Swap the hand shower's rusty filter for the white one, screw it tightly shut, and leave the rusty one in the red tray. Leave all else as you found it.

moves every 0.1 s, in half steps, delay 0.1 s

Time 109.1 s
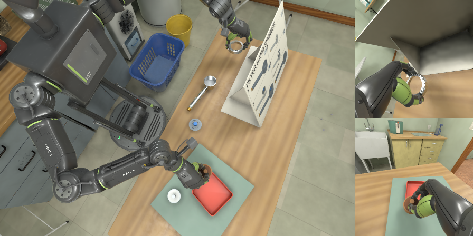C570 R512676258546587519539500408003t515533624i516559625m507544567r490541559l479540554e406640250 L556673404500600500400500503061t515493624i524417625m506416625r490457556l478459551e478615460

R485496399501518498500
R488496425499514497500
R492498451498510499500
R496496474
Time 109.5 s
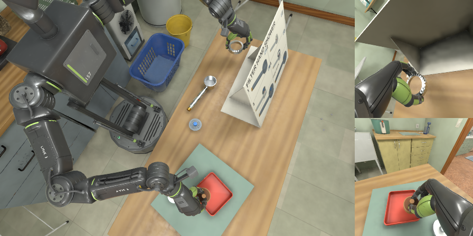C570 R510676239548586514528500404003t515533624i516559625m507544567r490541559l479540554e402640248 L556673404500600500400500503061t515493624i524417625m506416625r490457556l478459551e478615460

R497496491500502500500
hold
hold
hold
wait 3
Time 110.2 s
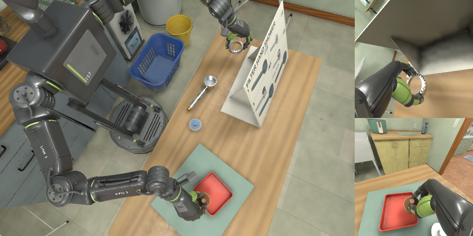C570 R509676236548587513526500403003t515533624i516559625m507544567r490541559l479540554e402640248 L556673404500600500400500503061t515493624i524417625m506416625r490457556l478459551e478615460

R497500501
hold
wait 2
R520502510
R542508519e545498524
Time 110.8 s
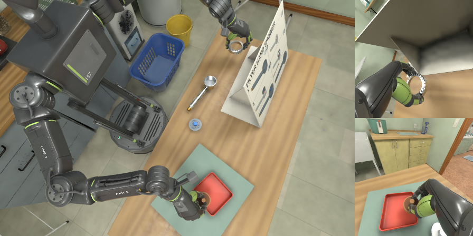C570 R509676236548587513526500403003t515533624i516559625m507544567r490541559l479540554e402640248 L556673404500600500400500503061t515493624i524417625m506416625r490457556l478459551e478615460

R549518524
R540526519
R524536512t501506499i501493498l500500499
R505538504t501505499i501495498m500500499r499501499
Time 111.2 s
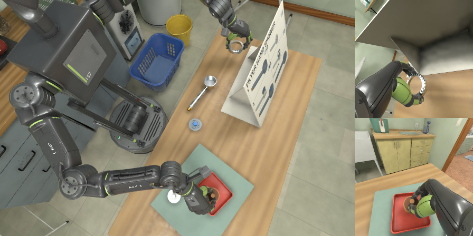C570 R519681241548587513526500403003t515533624i516559625m507544567r490541559l479540554e412641254 L557674404500600500400500503061t515493624i524417625m506416625r490457556l478459551e478615460

R498532499t501504499
R496522499t501505499i500496499
R498508499m500500501r500500501
R497502501l501500501
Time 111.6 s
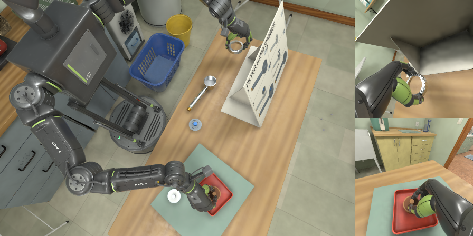C570 R520688241548587513526500403003t515533624i516559625m507544566r490542558l478540553e413644255 L556673404500600500400500503061t515493624i524417625m506416625r490457556l478459551e478615460

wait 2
Rt500503499i500496499
Rt500501500i500499500
Rt500499500i500501500
Rt500497500i500503500
Rt500495500i499505500
Rt500494500i499507500m500500502r500500502l500500502
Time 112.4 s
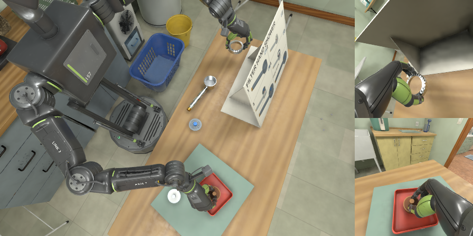C570 R520689241548587513526500403005t515532624i516561626m507544567r490542560l479540554e413644256 L556673404500600500400500503061t515493624i524417625m506416625r490457556l478459551e478615460

Ri500505500m500501503r500500503l500499504
Ri500502500m500501504l500499504
Rm500500502r500500502
Rm500500502r500500502
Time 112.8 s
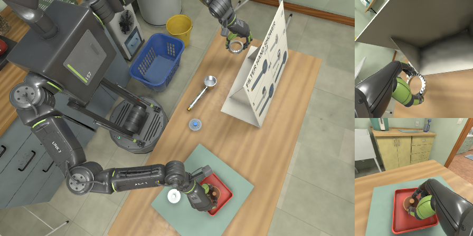C570 R520689241548587513526500403014t515527624i515568626m507545570r490542563l478539558e413644256 L556673404500600500400500503061t515493624i524417625m506416625r490457556l478459551e478615460

R498494499m499500502l501500501
R498476499 Lt501461493m501518497
R496458499m500500502r500499501
R482456497499496504500
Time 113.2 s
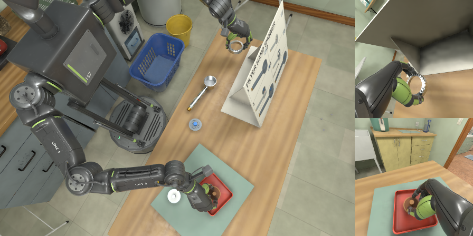C570 R520686241548587513526500403015t515526624i515568626m506544572r490542564l479539559e413644255 L556673404500600500400500503062t514493624i524417625m507416626r490457556l478459551e478615460

R464466493495488509500r500499501
R434478484488478517500m500499501r500499501e452476464
R407488477483468526500e432472456 Lt504462493m499519496
R391490475482462532500e421472457
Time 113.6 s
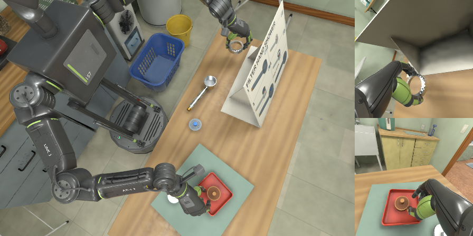C570 R510680239538592512538497407014t515526624i515568626m506544574r490540566l479539559e406639250 L556673404500600500400500503062t513493624i524418625m507416626r490457556l478459551e478615460

R386492475481460534500e421472463
R390492476482462532500 Lt505461492
R398494479484464531500
R421494484488472526500
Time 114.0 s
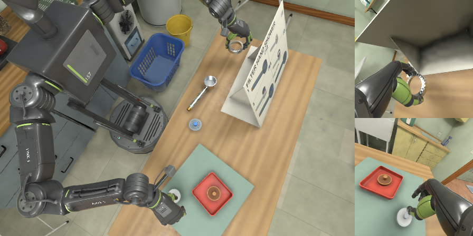C570 R485678233512599505563497422014t515526624i515567626m506543574r490540566l479539559e388633242 L556673404500600500400500503062t514493624i524417625m506416626r490457556l478459551e478615460

R449496490491482516500
R472498496495490509500
R488498498
hold
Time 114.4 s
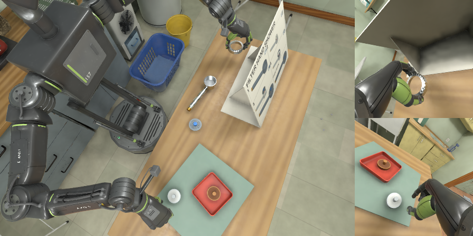C570 R474678231500600500572500431014t515526624i515567626m506543574r490540566l479539559e379631240 L556673404500600500400500503061t515493624i524417625m506416626r490457556l478459551e478615459

hold
R497498501
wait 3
R510508514
R523520526
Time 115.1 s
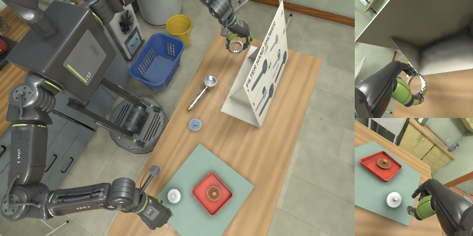C570 R474678231500600500572500430014t515526624i515567626m506543574r490540566l479539559e379631240 L556673404500600500400500503061t515493624i524417625m506416626r490457556l478459551e478615460

R527528529
R523528526 Lt504461492
R516530517
R508528509
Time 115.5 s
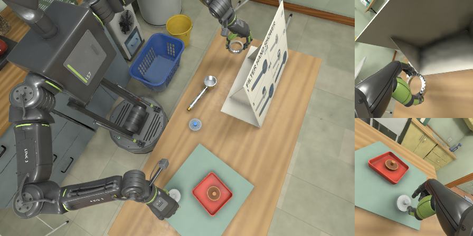C570 R480685237500600501572500431014t515526624i515567626m506543574r490540566l479539559e385634241 L556673404500600500400500503061t515493624i524417625m506416626r490457556l478459551e478615460

R501522504
R497516501
R497508501
hold
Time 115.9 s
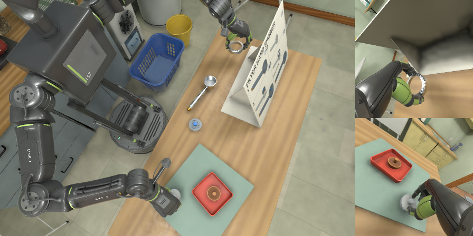C570 R481690237500600500572500431014t515526624i515567626m506543574r490540566l479539559e386636242 L556673404500600500400500503061t516493624i524417625m506416626r490457556l478459551e478615460

hold
hold
Rt500510500i500494500
R498498499
Rt500505500i501493500
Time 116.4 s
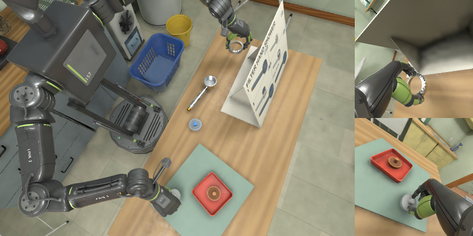C570 R481690238500600500572500431012t515528624i515567626m506543574r490540566l479539559e386636242 L556673404500600500400500503061t516493624i524417625m506416626r490457556l478459551e478615460

Ri501497500
Rt500503498i501495498m500500499r500500499
Rt501508497i501491497m500500497r500500497l500500498
Rt501511496i501490496
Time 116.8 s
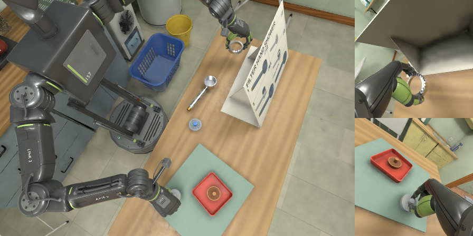C570 R481690237500600500572500431003t515534624i516560625m506543574r490540565l479539559e386636242 L556673404500600500400500503061t516493624i524417625m506416626r490457556l478459551e478615460

Rt500506498i500494498m500500497r500500497l501500497
R497486501t500503499i500497499m500500497r500500497
R497466501m500500497l500500498e503484499
R499450502m500500497r500501498l500501498e507474498
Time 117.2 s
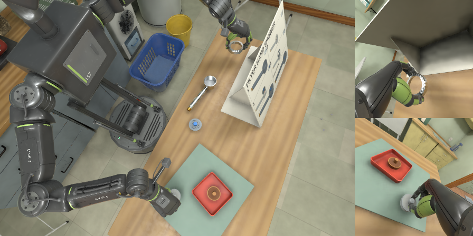C570 R481688238500600501572500431002t515534624i516560625m507544570r490540562l479539556e386636242 L556673404500600500400500503061t516493624i524417625m506416626r490457556l478459551e478615460

R499446502e507478498
R502454513500496500500
R510466535500490500500
R523480561500486500500
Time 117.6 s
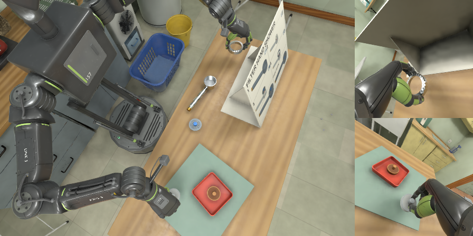C570 R482678240501600500573500432003t515534624i516560625m507544567r490541560l479540554e386632241 L556673404500600500400500503061t516493624i524417625m506416626r490457556l478459551e478616460

R532494585499480502500
R540498602499476502500
R540498607500476500500
R540498609501476498500e561504527
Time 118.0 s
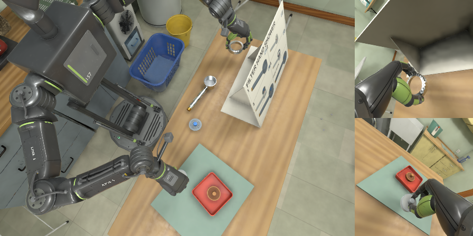C570 R490677259499600500583501445003t515534624i516560625m507544567r490541560l479540554e395632244 L556673404500600500400500503061t516493624i524417625m506416626r490457556l478459551e478616460

R538498608500476500500e560498529
R539498604500474500500
R539500604500474500500
R540498607501476498500
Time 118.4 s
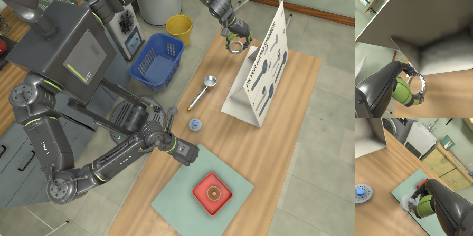C570 R499677283499600500592501462003t515534624i516560625m507544567r490541560l479540554e408633250 L556674404500600500400500503061t516493624i524417625m506416626r490457556l478459551e478615460

R539498604501476498500
R539496604501476498500e561498552
R539496604500476500500e561494559
R539496604500474500500r500501499e558500564
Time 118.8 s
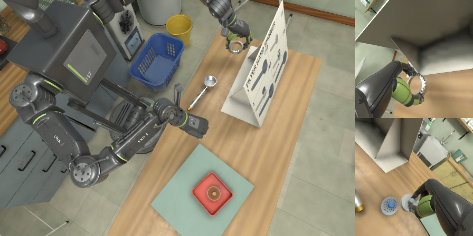C570 R509677307500600500598500479003t515534624i516560625m507544567r490541560l479540554e423634261 L556674404500600500400500503061t516493624i524417625m506416626r490457556l478459551e478615460

R540498607501474498500e556500570
R538498606501476498500t500505499i501496499m500501499l500500499e554496575
R539498604501476498500t500506499i501495499m500501498r500501499
R538498602503476499500t500507498i501494498m500501498r499501498l500501498
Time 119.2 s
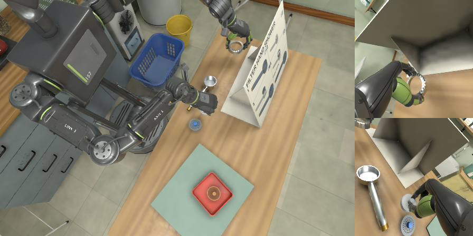C570 R518677331499600499600501499003t515534624i516560625m507544567r490542559l479540554e435633276 L556673404500600500400500503061t516493624i524417625m506416626r490457556l478459551e478615460

R535498597503478499500t501508498i501492498m500500497
R528496578501482498500t501509498i501491497r500501498e530486572
R518496556501486498500t501509497r500501498l500500499e518478550
R510496530501492498500t501510497i502490497e513484533
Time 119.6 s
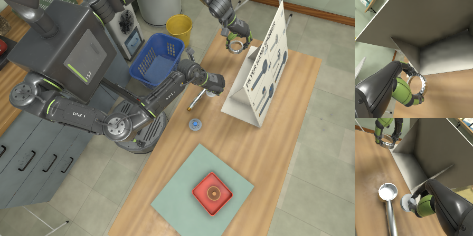C570 R526677350499600500599501515002t515535624i516559625m507545564r490543557l478541552e443632293 L557674404500600500400500503061t516493624i524417625m506416626r490457556l478459551e478615460

R502496513e504494516
Rt501506498i501493498
Rt500503499i500496499r500500501
R498498499m500500502r500499502l501500501
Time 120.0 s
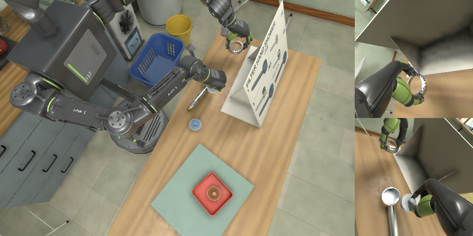C570 R527677353500600500599500517002t515535624i516559625m507545563r490543556l478541551e445630297 L556673404500600500400500503061t516493624i524417625m506416626r490457556l478459551e478615460

Rl501500502
Rt501504499m500500502r500499502l501499502
hold
Lt502461492
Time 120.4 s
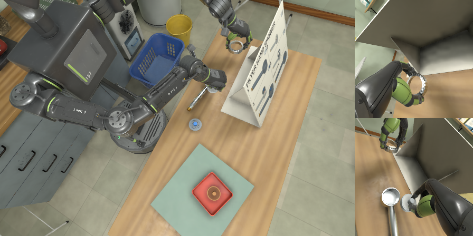C570 R527677353500600500599500517002t515535624i516560625m507544565r490542558l479541553e445630297 L556673404500600500400500503061t516493624i524417625m506416626r490457556l478459551e478615460

hold
hold
R495496496
hold
hold
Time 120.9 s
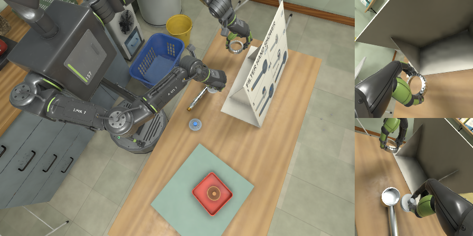C570 R527677353500600500599500517003t515534624i516560625m507544566r490542559l479540553e445630297 L556673404500600500400500503061t515493624i524417625m506416626r490457556l478459551e478615460

hold
R494500519
R490502539
R488502551
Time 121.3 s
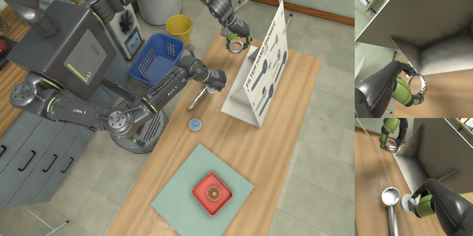C570 R527677355500600500599500517003t515534624i516560625m507544566r490542559l479540553e445630298 L556673404500600500400500503061t515493624i524417625m506416626r490457556l478459551e478615460

R489502549
R491508537503500499500
R494512519
R496510507
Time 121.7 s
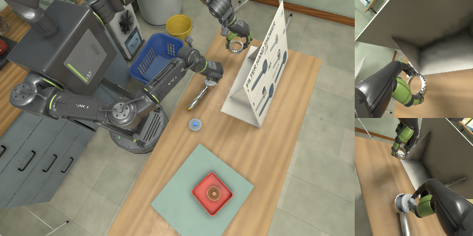C570 R525679365500600501599500517003t515534624i516560625m507544566r490542559l479540553e446631304 L556673404500600500400500503061t515493624i524417625m506416626r490457556l478459551e478615460

R496508501
R496506499
R496506499
R496506499
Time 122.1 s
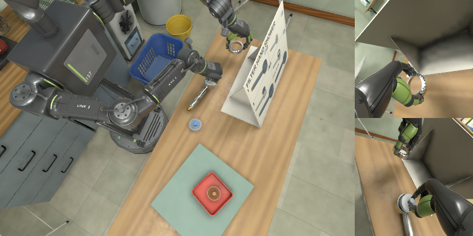C570 R525681366500600501599499517003t515534624i516560625m507544566r490542559l479540553e446632305 L556673404500600500400500503061t515493624i524417625m506416626r490457556l478459551e478615459

R496506499
R498506499
R498508499
R497512497i501495498m500500501
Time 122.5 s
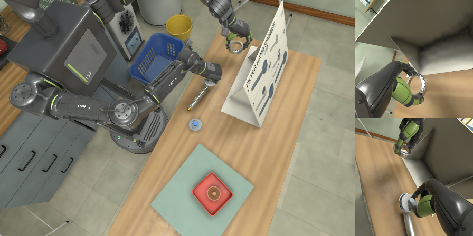C570 R525683366501600501599499517002t516535624i516560625m507544566r490542559l479540553e446633305 L556673404500600500400500503061t515493624i524417625m506416626r490457556l478459551e478615460

R497516495t499505499i501493498
R497516497500500500500t499504499i500495498
R496516499i500496499
R496516499t500504499
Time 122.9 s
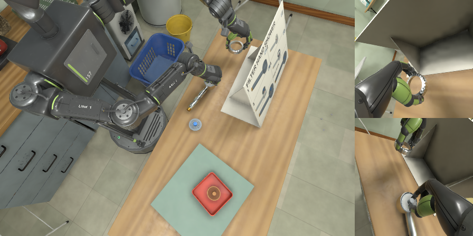C570 R525686366500600501599499517002t515535624i516559625m507544566r490542559l479540553e446635306 L556673404500600500400500503061t515493624i524417625m506416626r490457556l478459551e478615459

R496512499
R496508499e502498507
R496506499
hold
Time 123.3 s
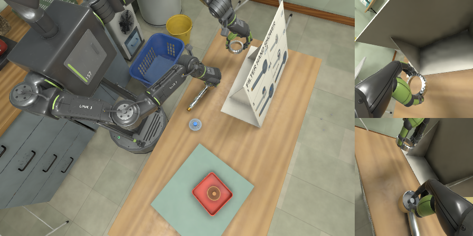C570 R525690366500600501599500517002t515535624i516560625m507544566r490542559l479540553e446637306 L556673404500600500400500503061t515493624i524417625m506416626r490457556l478459551e478615459

hold
hold
Rt500502499i500498499
Rt499500500i500500501
Rt500498500i500502500
Rt500496500i500504500
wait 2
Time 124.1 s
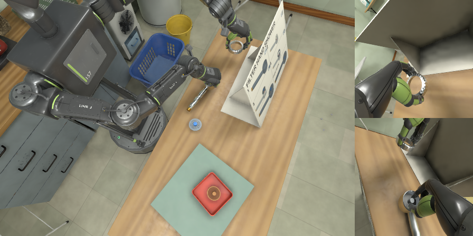C570 R525690366500600501599499517003t515534624i516561625m507544567r490542559l479540553e446636306 L556673404500600500400500503061t515493624i524417625m506416626r490457556l478459551e478615459

Rt500495501i499504501
Ri499505500
R498488499t500494501
R498470499t500493501i499506500
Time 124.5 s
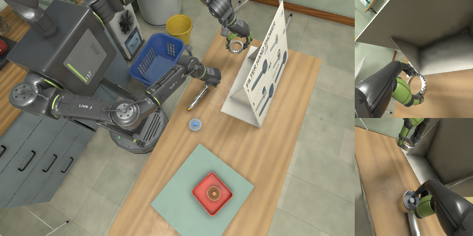C570 R525690366500600501599499517003t515534623i516561625m507544567r490542559l479540553e446636306 L556673404500600500400500503061t515493624i524417625m506416626r490457556l478459551e478615459

R492460491503504499500t500494501i499503501
R484460478507510498500t500499501i500500501m500500502r500500502l500500502
R471472453514522494500t500501500i500498500r500500503l500499504
R457484424524534489500r500501503
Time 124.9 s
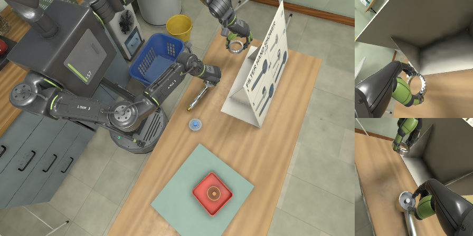C570 R523684364501600503599499513013t515527624i515567626m507544567r490542560l479540554e445634302 L556674404500600500400500503061t515493624i524417625m506416626r490457556l478459551e478615459

R442492403531544487500m499500502r500500502
R436494396534550485500r500500502l500500502e436536388
R434494394536552486500m500500502
R436494396536552486500m500500502r500500502l500500502
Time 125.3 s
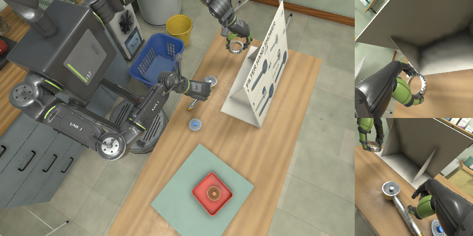C570 R513681345516596523597489480010t515529624i515565625m506544569r490542563l478539558e434640277 L556673403500600500400500503061t515493624i524417625m506416626r490457556l478459551e478615459

R435496398536552486500m500500502r500499501
R435498398536550486500m500500502r500499501e407538434
R435498398533550487500m500500502r500499501e406528439
R438496403531548487500m500500502e408526453
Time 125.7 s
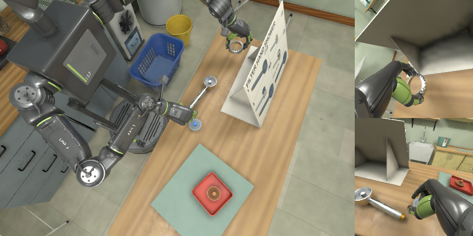C570 R500680323538584538580490441010t515529624i515565625m506544572r490541565l478539560e414650259 L556673404500600500400500503061t515493624i524417625m506416626r490457556l478459551e478615460

R450498419528540490500m500500502e421520465
R465498445519528491500e446510479
R479500466512518495500
R490500484
